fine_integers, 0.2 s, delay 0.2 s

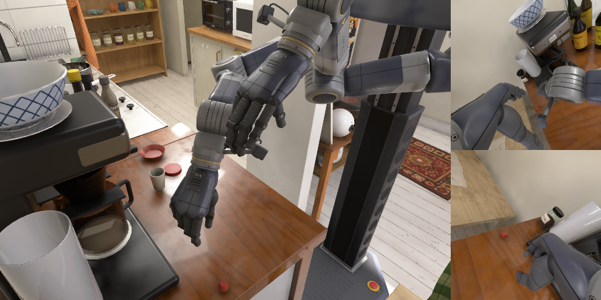R 665 21 981, -1 1 -100, 87 49 0, 21, tips 15 22 124, 15 72 125, 7 43 74, -10 40 66, -21 39 60. L 565 60 1202, 0 0 -100, -100 0 0, 96, tips 15 12 123, 21 -106 124, 4 -106 125, -13 -107 122, -28 -104 102. Camera 881 381 1462, -51 -66 -56, -79 61 -1
66545,2078,98063,-15847,-27025,-46,2050,1519,2211,12408,1500,7189,12533,659,4333,7426,-968,3992,6630,-2105,3910,5973,56473,6014,120176,22197,-22231,-65,9600,1507,1199,12309,2108,-10565,12424,400,-10619,12530,-1252,-10690,12154,-2812,-10437,10222

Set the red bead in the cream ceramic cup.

67572,7437,97137,-17246,-25262,-956,2028,1535,2216,12410,1514,7147,12473,621,4329,7347,-950,4008,6628,-2119,3962,5949,56431,11959,123882,22208,-22222,-18,9600,1507,1199,12309,2108,-10565,12424,400,-10619,12530,-1252,-10690,12154,-2812,-10438,10222
